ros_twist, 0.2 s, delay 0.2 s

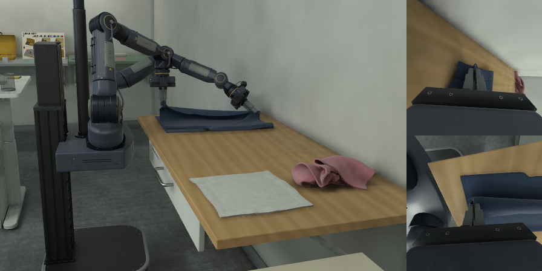R 321 47 951, 0 -17 -98, 100 1 0, 3. L 745 -10 915, 60 -57 -57, 5 -68 73, 5. Base. Camera 80 -1833 1354, 22 93 -28, 98 -22 3

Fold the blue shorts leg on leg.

right_twist: {linear: {x: -0.005, y: 0.039, z: -0.064}, angular: {x: -0.07, y: 0.00, z: 0.00}}
right_gripper: {position: 0.004}
left_twist: {linear: {x: 0.000, y: 0.000, z: 0.000}, angular: {x: 0.00, y: 0.00, z: 0.00}}
left_gripper: {position: 0.004}
cmd_vel: {linear: {x: 0.000, y: 0.000}, angular: {z: 0.00}}
